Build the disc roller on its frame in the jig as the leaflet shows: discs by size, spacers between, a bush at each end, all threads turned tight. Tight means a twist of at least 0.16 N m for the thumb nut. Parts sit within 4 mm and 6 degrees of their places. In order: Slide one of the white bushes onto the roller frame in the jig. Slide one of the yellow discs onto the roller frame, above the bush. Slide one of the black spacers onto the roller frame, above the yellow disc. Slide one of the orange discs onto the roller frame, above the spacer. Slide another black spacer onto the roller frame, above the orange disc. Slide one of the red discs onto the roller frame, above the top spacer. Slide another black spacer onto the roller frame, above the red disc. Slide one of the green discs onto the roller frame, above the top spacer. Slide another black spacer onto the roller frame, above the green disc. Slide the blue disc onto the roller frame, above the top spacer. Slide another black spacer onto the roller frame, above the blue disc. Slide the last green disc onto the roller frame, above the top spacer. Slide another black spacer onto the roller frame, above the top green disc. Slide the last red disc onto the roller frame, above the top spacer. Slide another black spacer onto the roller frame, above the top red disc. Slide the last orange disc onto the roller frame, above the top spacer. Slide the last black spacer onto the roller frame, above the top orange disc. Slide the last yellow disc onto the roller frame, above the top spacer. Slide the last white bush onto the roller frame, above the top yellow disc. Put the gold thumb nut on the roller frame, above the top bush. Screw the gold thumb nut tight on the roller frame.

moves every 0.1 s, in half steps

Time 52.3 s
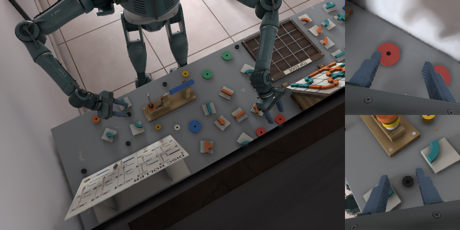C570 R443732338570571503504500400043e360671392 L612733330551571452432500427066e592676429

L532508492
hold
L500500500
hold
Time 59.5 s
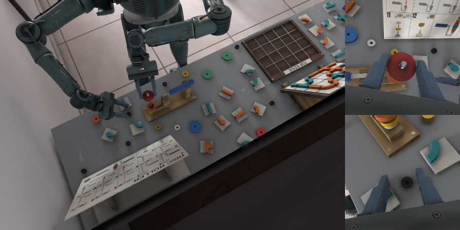C570 R444734337570571503504500400043e361671391 L473699338515571431402500478044e536659395

R507520496 L499578503
R505520497 L500580500
R504518498 L500574500
R502516499 L500560500
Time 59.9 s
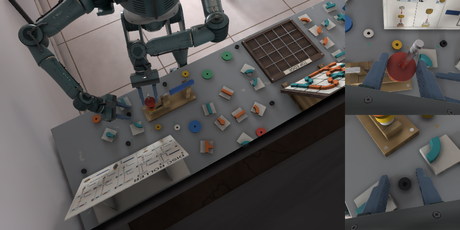C570 R445738337570571503504500400043e362673389 L473715338515571431402500478044e536667394

R500514500 L499542503
R500512500500500500493 L500528500
R498510501 L500516500
R500508500
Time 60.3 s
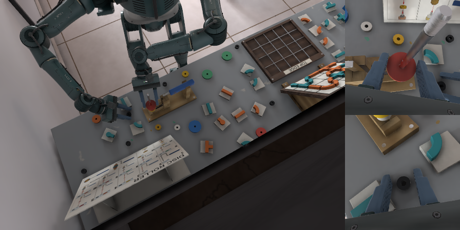C570 R446741336570571503504500400036e363674389 L473722338515571431402500478044e536671394

R500504500
hold
hold
R500500500500500500475 L500498500500500500510
hold
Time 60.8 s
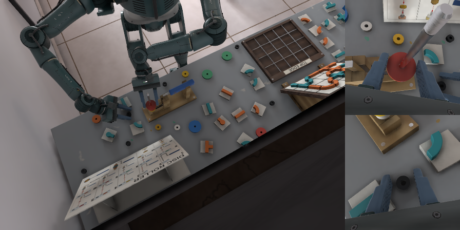C570 R446741336570571503504500400036e363674389 L473722338515571431402500478045e536671394

hold
hold
hold
hold
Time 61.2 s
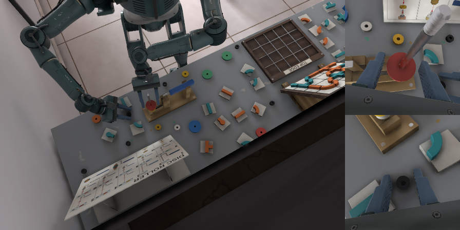C570 R446741336570571503504500400033e363674389 L472722338515571431402500478054e536671394

hold
hold
hold
hold
R500494500 L498494510
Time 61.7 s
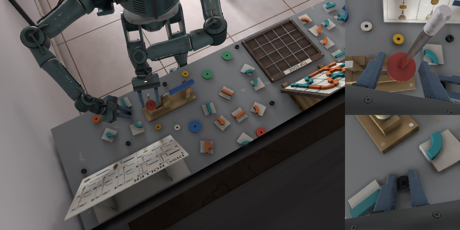C570 R446741336570571503504500400020e363674389 L473722338515571431402500478054e536671394

R500482500 L494482528500502500500
R503468501 L495474550500510500500e515474503
R507458501 L499476571500520500500
R513450502 L508486579500530500518
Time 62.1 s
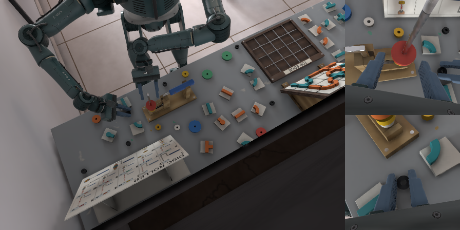C570 R446735337570571503504500400020e362672389 L472718348510571430401500485054e540667395

R520444503e502474499 L519496574500536500500
R525442505e504470498 L528506566500538500500
R530442505e505472497 L536512560500538500500
R527444504e507476496 L542516553500538500500
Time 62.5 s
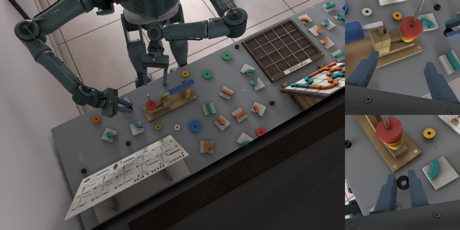C570 R451724337570571503504500400020e363667389 L477718362491570429401500512072e555666399

R529440503e509474495 L549516549500538500500
R528440506e511474494 L555518548500538500500
R528440506e512474493 L560518545500538500500
R527442504 L565518545502538499500
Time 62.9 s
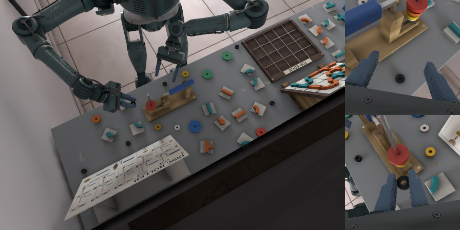C570 R457711338570571503505500400020e364661388 L488722372473570434408500538072e576666412

R527440504 L571518544502538499500
R528442506 L578518545500538500500e592492623
R528442506 L584516544500536500500e577482631
R524448503 L582514543500534500500e559476627
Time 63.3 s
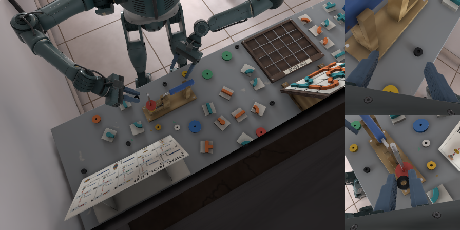C570 R462699340570571503505500400020e367656387 L504726381457571444421500562072e596665436

R519460501 L574510538500530500500e539476613
R514470501 L567508532500528500500
R511478503 L561508529500524500500
R510480502 L560508527499522498500e514514581
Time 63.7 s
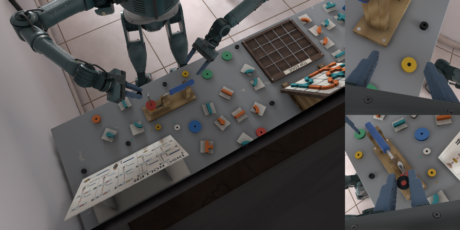C570 R466692340570571503505500400020e369653386 L519728389446570454435499576072e602660458

R507484501 L555508527499522498500e515538583
R507486501 L558508533499524498500e507554585
L570510542500528500500
L583512553502532499500
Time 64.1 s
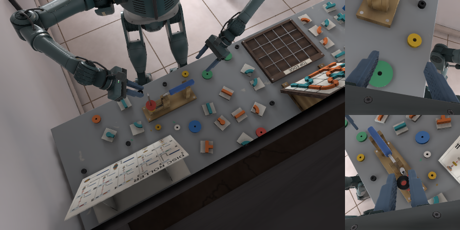C570 R467690340570571504505500400020e370652386 L532730396439571464449500586072e604670476

R500498500 L590510559500536500500e489532581
Re500496500 L592510562499536498500e487518566
L590510563499536498500
L586512561502534499500
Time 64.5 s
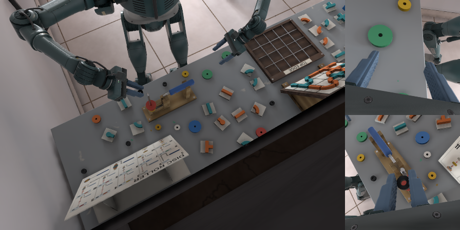C570 R467689340570571503505500400020e370652386 L551732409432570479471500596072e602675492

L573508547502528499500
L555508536502522499500
L532504522
L511502508501506497500
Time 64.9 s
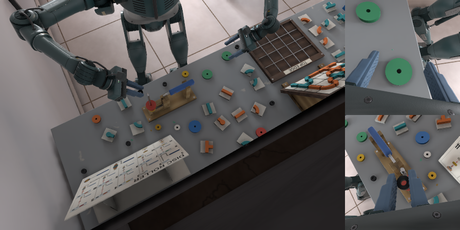C570 R467689340570571503505500400020e370652386 L562733416429570490486500599072e601676495

hold
hold
R513500500
R528500501
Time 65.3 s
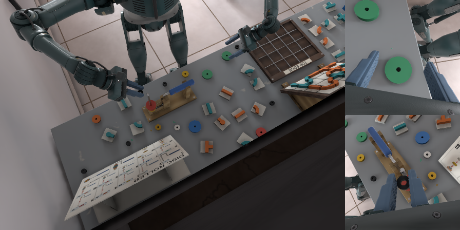C570 R468689340570571503505500400020e371651386 L562733417430571491487500599072e601676494

R530502502
R526504502
R516504501
R507506501
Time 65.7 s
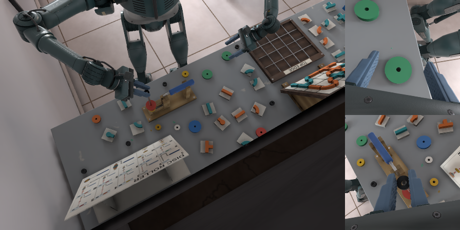C570 R473690341570571504505500400020e374651383 L562733417430571491487500599072e601676494

R502514499
R500520500
R500516500
hold
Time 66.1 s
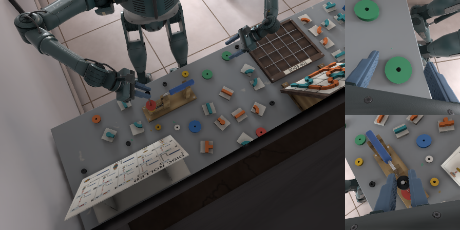C570 R473693341570571504505500400020e374652383 L562733416430571491487500599072e601676494

hold
hold
R500514500 L500506500
R500532500 L499512498
R498552501e498518496 L499518498
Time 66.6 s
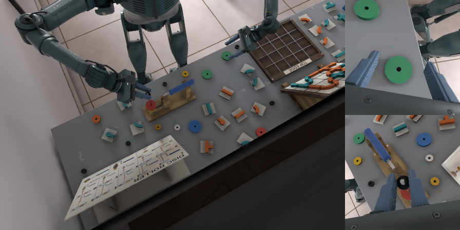C570 R473696341570571503505500400020e374653383 L562734416430571491487500599072e601676494

R498562501e500518496 L497520499
R501570502 L498522501
R501574502 L498522501
R499570503 L499520498
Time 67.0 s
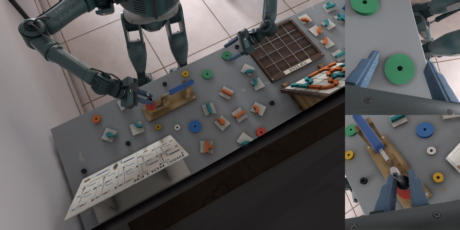C570 R473710341570571504505500400020e374659381 L562738416430571491487500599072e601676492

R498554501 L499518498
R500538500 L500516500
R500526500 L500512500500500500492
R500514500 L500508500
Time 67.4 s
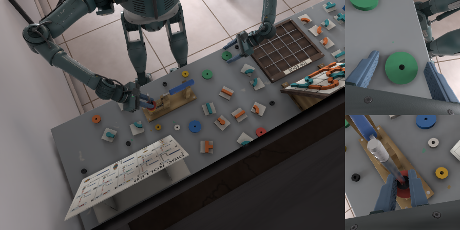C570 R473719341570571503505500400020e375663380 L562742416430571491487500599069e602675491

L500506500
L500504500
hold
hold
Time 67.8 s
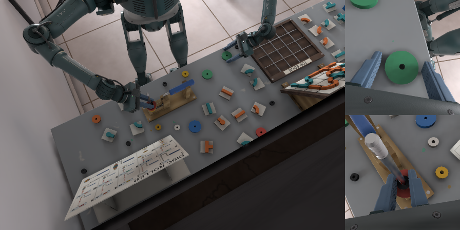C570 R473720341571571503505500400020e375663380 L562743416430571491487500599064e602675490

R500502500500500500512 L500500500500500500476
hold
hold
hold
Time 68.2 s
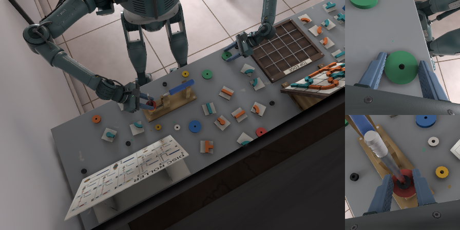C570 R473720341570571503505500400032e375663380 L562743416430571491487500599051e602675490

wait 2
R493494499 L496488497500496500500
R476484497 L491464491500490500500
R457484480500502500511 L474446477500482500500
R446496454 L452442460500474500500
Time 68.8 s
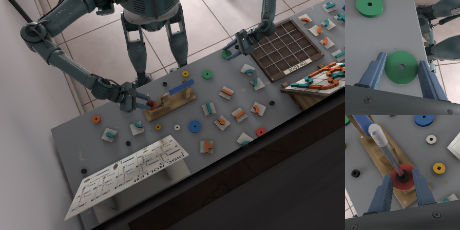C570 R469718339571571503504500400034e372663382 L559736414431571486480500598051e601676493

R446512432502504499500e499516498 L434446444500466500500
R449524421502506499500e512522489 L425452436501462502500
R453534416500506500500e523526483 L424456434499460503500
R454542413500506500500e532532479 L423458432498460501500
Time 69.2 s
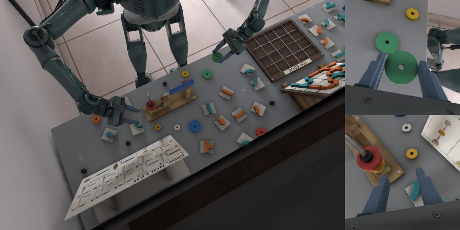C570 R458722324571571501501501400043e373668381 L545726402437571469456499590051e602674489

R459540418 L425460436500462500500
R461538421498506501500 L424462438500462500500
R465534430 L425464440498462501500
R472526443498504501500 L427464444498464501500
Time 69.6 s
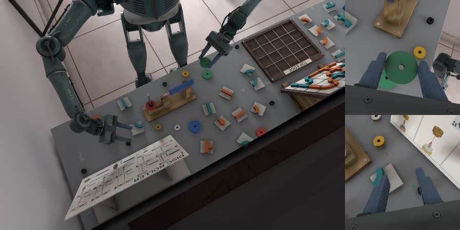C570 R449730307571571498498500400043e382675376 L529718389448571453433500574051e604670473

R480518458500504500500 L428466445501464502500
R489510479 L428466445501462502500
L428464445500460500500
L425462445498460501500
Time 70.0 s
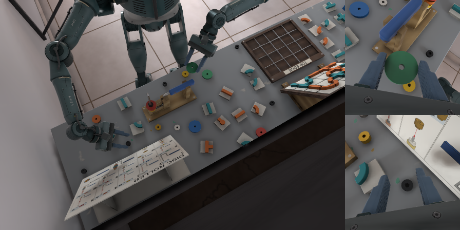C570 R447732302571571497496500400043e387677374 L514711377462571441416500554051e600662446

L426462446499460503500
L424462447501460502500e414458371
L425464449500460500500e399456382
R500502500 L426464451500460500500e389456398
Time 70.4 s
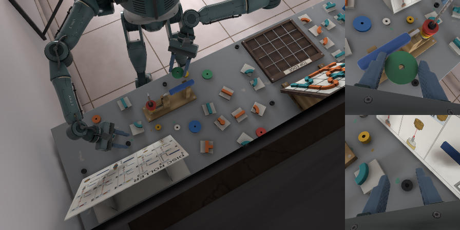C570 R447732302571571497496500400043e387677374 L499703366480571432404500529051e582654420

L425466452500460500500
L425466452500462500500
L426468453500462500500
L426466455500462500500
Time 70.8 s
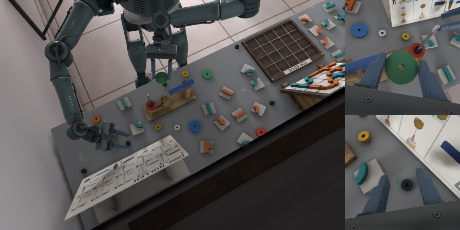C570 R447732302571571497496500400043e387677374 L483696356500571430400500500051e557648404

L432470457500466500500
L445474466498472501500
L461482473498480501500
L480490488500490500500
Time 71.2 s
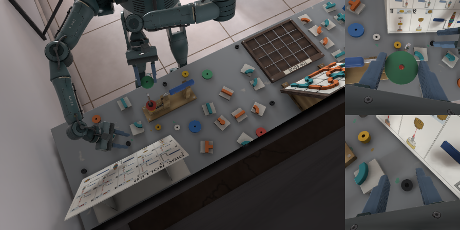C570 R447732302571571497496500400043e387677374 L471690349515571431402500479051e537645399

hold
hold
L506500477
L509500457
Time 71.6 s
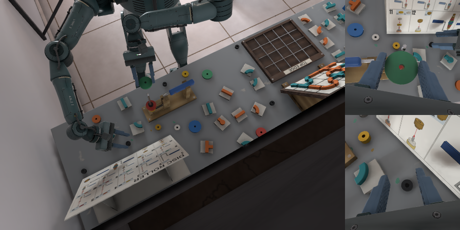C570 R447732302571571497496500400043e387677374 L471690347515571431402500478051e535646399

L510502451
L507502462
L505502475
L502504487
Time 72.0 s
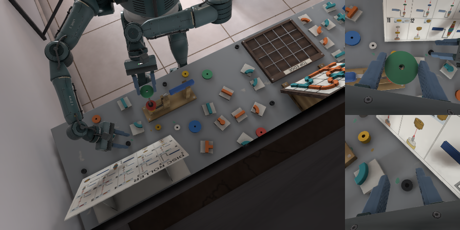C570 R447732302571571497496500400043e387677374 L472690339515571431402500478051e535647398

L501512497
L500520500
L500516500
hold
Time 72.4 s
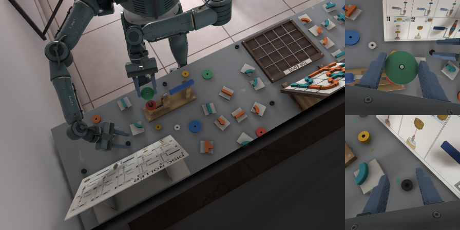C570 R447732302571571497496500400043e387677374 L473693338515571431402500478051e535649398

hold
R500506500 L500520500e497502499
R502514499 L500542500
R502520499 L500566500
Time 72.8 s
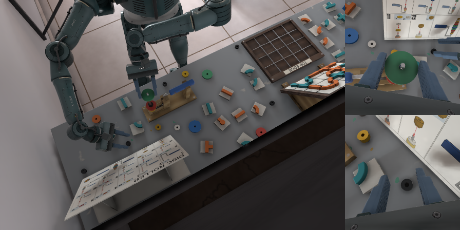C570 R447734302571571497496500400043e388678374 L473697338515571431402500478051e535650397

R501520497 L500578500
R501522497 L499582503
R502522499 L499572503
R502518499 L498554501
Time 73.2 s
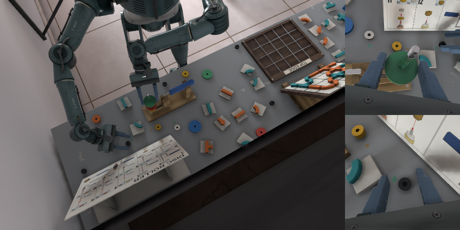C570 R447738301571571497496500400043e389681373 L473713338515571431402500478051e534658395

R500514500500500500493 L500536500
R500512500 L500518500
R500508500
R500504500
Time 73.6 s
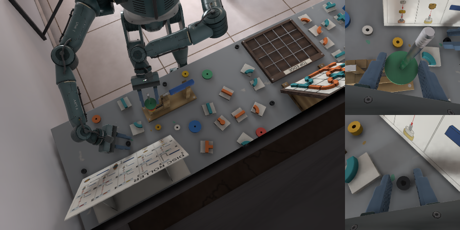C570 R447741301571571497496500400036e390682373 L473718338515571431402500478051e534661395

hold
R500500500500500500475 L500500500500500500510
hold
hold
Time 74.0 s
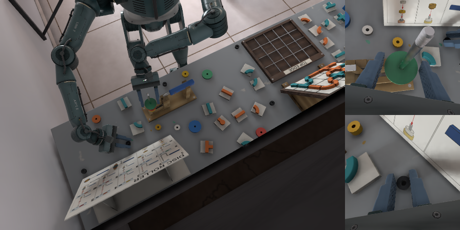C570 R447741301571571497496500400021e390682373 L473718338515571431402500478060e534661395

hold
R500498500 L500498504
R501484502 L498488517
R500464504 L497474533500504500500
